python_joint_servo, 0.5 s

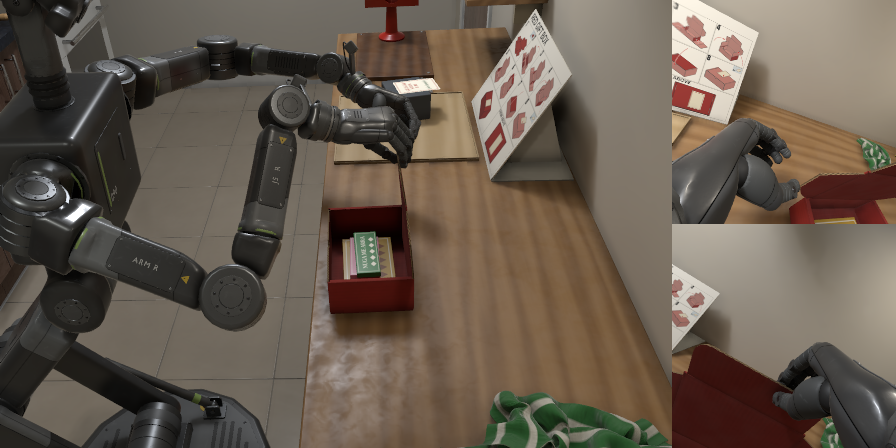R joints 69 16 -44 106 18 -89 52, 584 -36 1144, 47 17 -87, 88 1 48, 0, tips 15 40 125, 20 54 125, 4 54 125, -13 53 122, -28 56 109. L joints 75 59 -74 87 110 -29 44, 608 217 1045, 11 -88 -47, -98 -16 7, 30, tips 15 -25 124, 21 -69 125, 4 -70 125, -13 -70 121, -27 -72 109. Torso joints 300. Base. Camera 504 -1074 1746, -3 81 -58, 100 -1 -5
right.servo_j([1.198, 0.286, -0.769, 1.849, 0.311, -1.553, 0.911])
right.gripper.move(0.000)
right.move_thumb(0.015, 0.040, 0.125)
right.move_index(0.020, 0.054, 0.125)
right.move_middle(0.004, 0.054, 0.125)
right.move_ring(-0.013, 0.053, 0.122)
right.move_little(-0.028, 0.056, 0.109)
left.servo_j([1.307, 1.027, -1.285, 1.512, 1.920, -0.513, 0.762])
left.gripper.move(0.030)
left.move_thumb(0.015, -0.025, 0.124)
left.move_index(0.021, -0.069, 0.125)
left.move_middle(0.004, -0.070, 0.125)
left.move_ring(-0.013, -0.070, 0.121)
left.move_little(-0.027, -0.072, 0.109)
torso.move(0.300)
base.move(0.000, 0.000, 0.000)

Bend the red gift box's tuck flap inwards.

right.servo_j([0.971, 0.403, -0.925, 2.091, -0.177, -1.325, 1.091])
right.move_thumb(0.017, 0.058, 0.118)
right.move_index(0.020, 0.045, 0.121)
right.move_middle(0.004, 0.050, 0.123)
right.move_ring(-0.013, 0.049, 0.121)
right.move_little(-0.027, 0.053, 0.109)
left.servo_j([1.303, 1.021, -1.284, 1.501, 1.925, -0.514, 0.753])
left.move_thumb(0.015, -0.024, 0.124)
left.move_index(0.022, -0.069, 0.126)
